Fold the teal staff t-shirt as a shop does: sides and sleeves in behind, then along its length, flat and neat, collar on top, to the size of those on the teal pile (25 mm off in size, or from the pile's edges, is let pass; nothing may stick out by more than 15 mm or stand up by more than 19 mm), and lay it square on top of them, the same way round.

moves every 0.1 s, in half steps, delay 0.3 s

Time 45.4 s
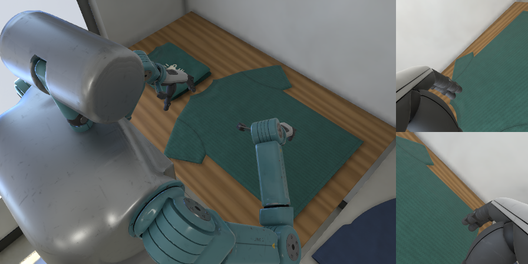C553 R553716392500600500572500569096t515488623i521606624m504606625e535685303 L475692428500600500428500431096t515512623i521394624m504394625e413699401

hold
L495498509500496500500e486494523
L486496519500492500500e464482564
L477494532500488500500e450472581
L474492539500486500500e455470571
L470488545500482500500e461472554
L468488547500480500500e464474544
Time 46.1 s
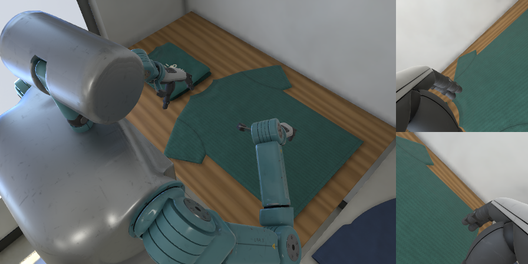C553 R553716392500600500572500569096t515488623i521606624m504606625e535685303 L473691431500600500431500427096t515512623i521394624m504394625e407696412

L465488552500478500500e463476538
L461488556500478500500e465476534
L460488560500476500500e465476530
L458486562500476500500e463474530
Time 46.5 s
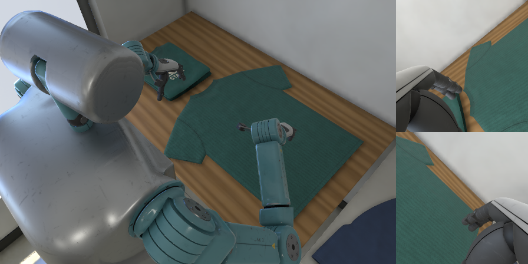C553 R553715392500600500572500569096t515488623i521606624m504606625e535685303 L466689441500600500442500419096t515512623i521394624m504394625e400691421

L456486565500474500500e459468532
L454486565500474500500e453460537
L454486567500474500500e447452537
L454484567500474500500e447446537
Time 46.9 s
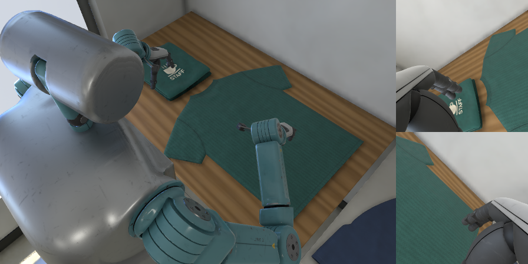C553 R553716392500600500572500569096t515488623i521606624m504606625e535685303 L457686454500600500457500410096t515512623i521394624m504394625e392685428

L456484567502474500500e449442533
L456486565502474500500e451440529
L458486562500474500500e454438525
L458486560500476500500e458438522
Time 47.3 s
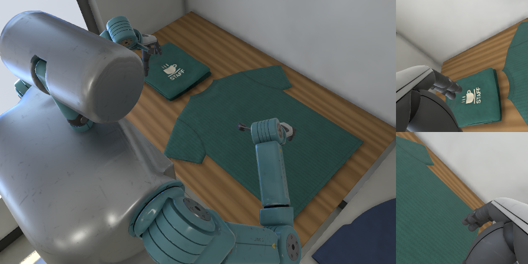C553 R553716392500600500572500569096t515488623i521606624m504606625e535685303 L448683467500600500475500403096t515512623i521394624m504394625e381675435

L461488556500476500500e468450517
L463488554500478500500
L467488549502480500500
L468490545502482502500
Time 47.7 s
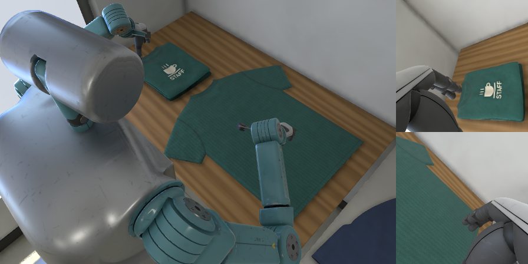C553 R553716392500600500572500569096t515488623i521606624m504606625e535685303 L438680481500600499495499400096t515512623i521394624m504394625e372663440

L472492539500484502500
L477492534500486500500
L484494524500490500500
L493498511
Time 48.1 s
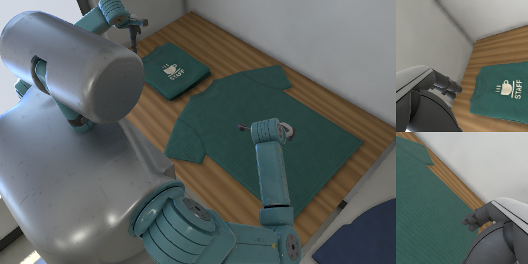C553 R553715392500600500572500569096t515488623i521606624m504606625e535685303 L433678489500600500506500400096t515512623i521394624m504394625e372660441

L498500502
hold
hold
R501506494500496500500t500503501i500497501m500497500 L505514489500506500500t500497501i500503501m500503500
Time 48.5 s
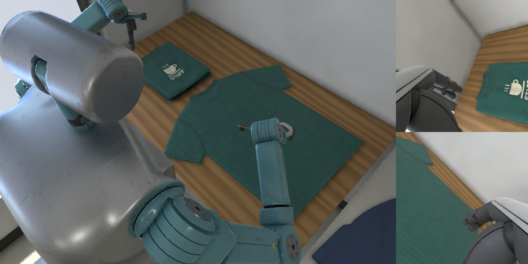C553 R553716392500600500572500569096t515488623i521606624m504606625e535685303 L431677493500600500510500401096t515512623i521394624m504394625e372659441

R505514487500492500500t500508501i500492501m500491500 L510526477500510500500t500492501i500508501m500509500
R506518483500490500500t500512501i500489501m500488500 L513536467500514500500t500489501i500511501m500512500
R506520481500490500500t500511500i500488500m500488500 L515540464500516500500t500489500i500512500m500512500
R508524479500488500500t500511500i500489500m500488500 L514544462500518500500t500489500i500511500m500512500
R508526479500486500500t500512500i500489500m500488500 L516548458500520500500t500488500i500511500m500512500
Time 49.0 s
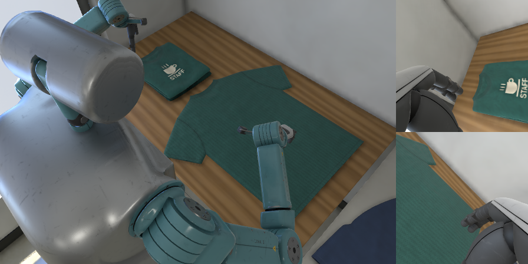C553 R554718389500600500568500573084t515498625i521596626m504597625e536685300 L433683488500600500503500400084t515503625i521404626m504403625e370661439

R510528475500484500500t500513500i500488500m500488500 L518552454500522500500t500487500i500512500m500512500
R510528475500484500500t500512500i500489500m500488500 L519556450500522500500t500488500i500511500m500512500
R509530473500484500500t500504500i500498500m500498500 L521560448500524498500t500497500i500502500m500501500
R509532471500482500500t501517498i500490499m500494499 L521562446500526498500t501484498i500510499m500505499
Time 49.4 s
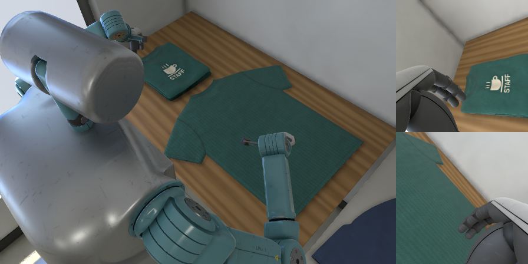C553 R555723385500600500562500579059t515509624i521584626m504584625e537685294 L436692480500600500490500401060t515491624i521416626m504416625e366665434

R511534471500482500500t500501500i500497500m500497500 L521564446500526500500t500498500i500503500m500503500
R513534471500480500500t500501500i500498500m500498500 L523566444500526500500t500498500e488514475
R513536469500480502500i500501500m500499500 L524568441498526500500t500489498i500508498m500506499
R513536469500480502500t500499500 L524568439500528500500t500501500i500499500m500501500
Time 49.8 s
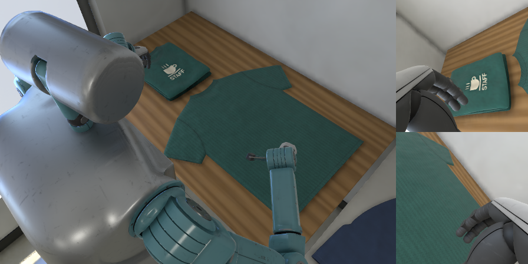C553 R558730379500600500550500587039t516521624i521574625m504576625e538683286 L440706468500600501470500404040t516479624i521426625m504424625e362669428

R511536467500480500500m500499500 L524570439500528500500
R511536469500480500500 L522570440500528500500i500495501
R511536469500482500500 L522568442500528500500
R511534469500482500500 L522568442500528500500
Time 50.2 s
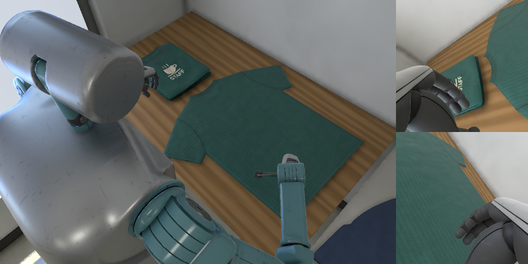C553 R560737373500600500538500592042t515518624i521575625m504576625e539680280 L445719457500600500454500411037t516478624i521427625m504426625e361673423

R511534471500480500500 L523566444498526498500
R511532471500482500500 L521564444498524498500
R509530473500484500500 L521560448500524500500
R509530473500484500500 L519558450500524500500
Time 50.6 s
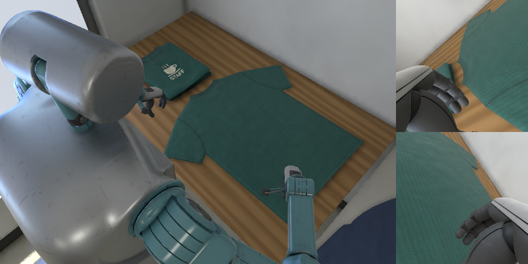C553 R563745366500600500523500597042t515519624i521575625m504575625e541678276 L450734443500600500436500423041t515481624i521425625m504425625e361678417

R510528477500484500500 L518554454500522500500
R510526477500486500500 L518550456500520500500
R508524479500486500500 L516544460500518500500
R506522479500488500500 L515542464500516500500
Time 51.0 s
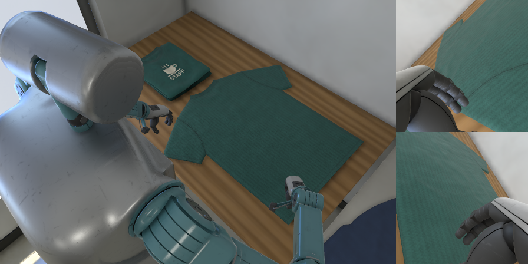C553 R564750361500600500514500599042t515519624i521575625m504575625e542676274 L454745434500600500425500433041t515481624i521425625m504425625e363683413

R506518483500488500500 L513538469500516498500
R507516485500490500500 L511532473498514498500
L506518483
L501506494500502500500
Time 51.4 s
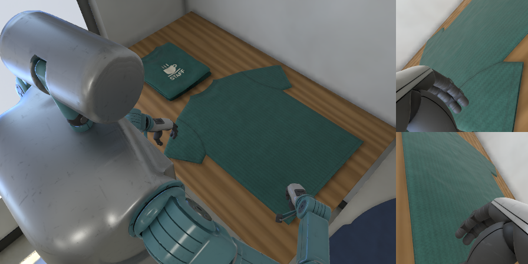C553 R566755357500600500503500600042t515519624i521575625m504575625e542675274 L457755426500600500417500444041t515481624i521425625m504425625e366686409

hold
hold
R500500500 L500500500
R500506500 L500504500
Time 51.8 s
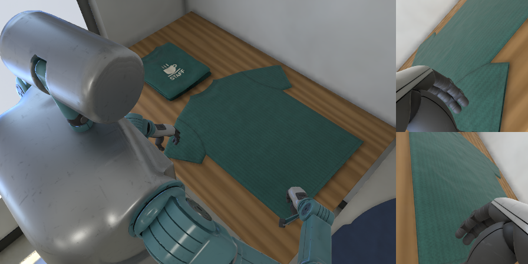C553 R566756356500600500502500600042t515519624i521575625m504575625e542675274 L458756424500600500416500446041t515481624i521425625m504425625e367687409

R498514500 L502512502
R496522502 L502522504
R494528503 L505528506
R494530505 L505532506
R494532505 L505532506e514508501
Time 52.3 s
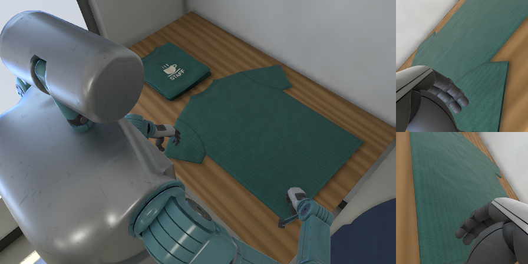C553 R566759356500600500502500600042t515519624i521575625m504575625e542676275 L458758425500600500416500446041t515481624i521425625m504425625e368688408

R494530503 L504528504
R496526502 L504524504
R498518502 L502518502
hold
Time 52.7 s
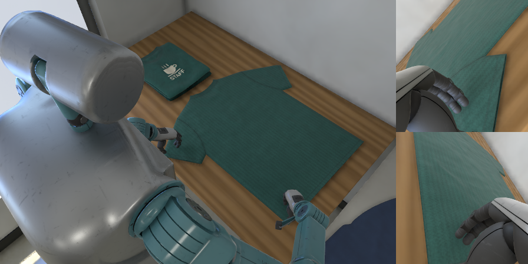C553 R565765357500600500502500600042t515519624i521575625m504575625e540680279 L459765426500600500416500446041t515481624i521425625m504425625e370690408

hold
hold
R500504500 L500504500
R500508500 L500506500
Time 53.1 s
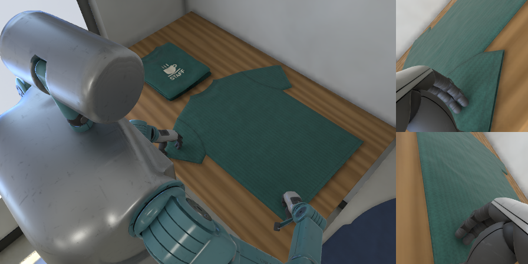C553 R565767357500600500502500600042t515519624i521575625m504575625e539681280 L459767426500600500416500446041t515481624i521425625m504425625e371690407

L500506500
hold
hold
hold
R500504498 L500502500
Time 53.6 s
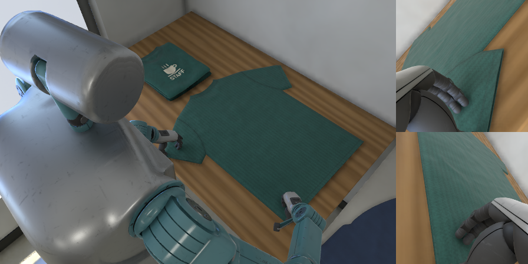C553 R565768357500600500502500600042t515519624i521575625m504575625e538681281 L459768426500600500416500446041t515481624i521425625m504425625e372691407

R500506500 L500504500
L500504500
hold
hold
R500504500 L500504500
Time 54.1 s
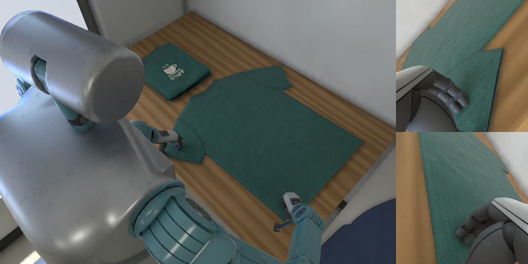C553 R565769357500600500502500600042t515519624i521575625m504575625e538682281 L459769426500600500416500446041t515481624i521425625m504425625e372691407

R500506498 L500506500
R500506500 L500506500
Lm500499500
hold
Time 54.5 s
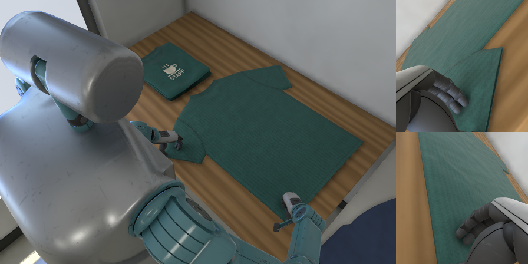C553 R565769358500600500502500600041t515518624i521575625m504575625e538682281 L459769426501600500416501446041t515481624i521425625m504425625e372691407

Ri500501501 Lt499500500
Rm500501501 Lm500498501
R500504498500500500500t500504500i500496500m500496500 L500504500500500500500t500495500i500504500m500504500
R500504498504500502500i500495500 L498504500502500498500
R500504496506500501500t500504500i500494500m500495500 L498504498504500496500i500504500m500504500
Rt500504500i500495500m500495500 Lt500496500i500505500m500504500
Rt500504500i500494500m500495500 Lm500504500
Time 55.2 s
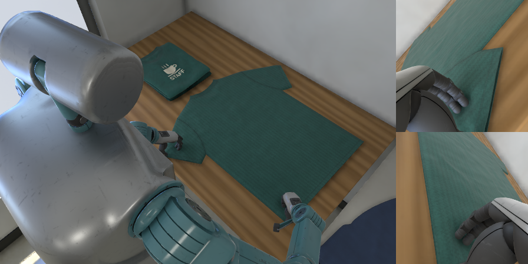C553 R565769358500600501502499600039t515520624i521573626m504573625e538682281 L459769426501600501416501446039t515480624i521427625m504427625e372691406

R500506500t500504500i500494500m500495500 Lt501497500i500504500m500504500
Rt500504500i500494500m500495500 Lt501496500i500505500m500504500
Rt500504500i500494500m500495500 Lm500504500
Rt500505500i500494500m500495500 Lt500496500i500505500m500504500
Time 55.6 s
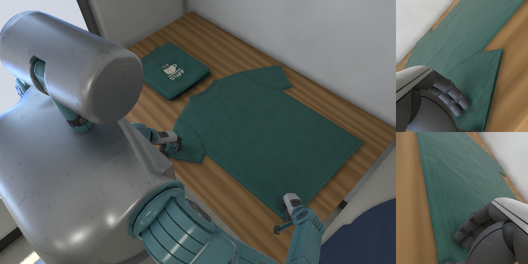C553 R565769357500600504502496600028t515523624i521565626m504567625e537682280 L459769426503600502416503446030t515477624i521432625m504432625e371691405

Rt500505500i500493499m500495500 Lt500496500i500505500m500504500
Rt500505500i500493499m500495500 Lt500496500i500505500m500504500
Rt500505500i500493499m500495500 Lt500496500i500506500m500504500
Rt500505500m500495500 Lt501495500i500506500m500505500
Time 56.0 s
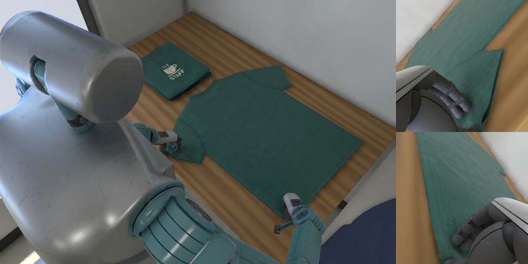C553 R565769357500600503502497600020t515526624i521560626m504562625e537682280 L459769426503600502416503446023t515474624i521436625m504436625e371691405

Rt500505500i500495500m500495500 Li500506500m500505500
Rt500506500i500495500m500495500 Lt501495500i500507499m500505500
Rt500506500i500495500m500494500 Lt500496500i500507499m500505500
Rt500506500i500495499m500494500 Lt500495500i500507499m500505500
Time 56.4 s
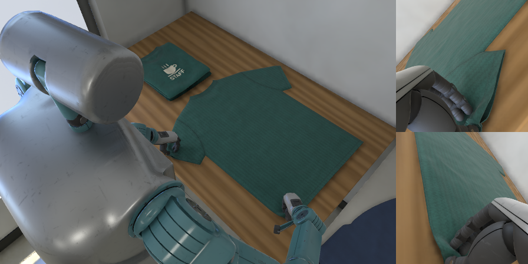C553 R565769357500600504502496600009t515531624i521553625m504556626e537682280 L459769426503600502416504446014t515470624i521442626m504441625e371691405

Rt500506500m500494500 Lt500495500i500506499m500505500
Rt501504499i500498499m500498499 Lt500495500i500505499m500505500
Rt502520493i498487495m500493496 Lt500495500i500504499m500505500
Rt504536484i496478489m501487493 Lt500494500m500505500
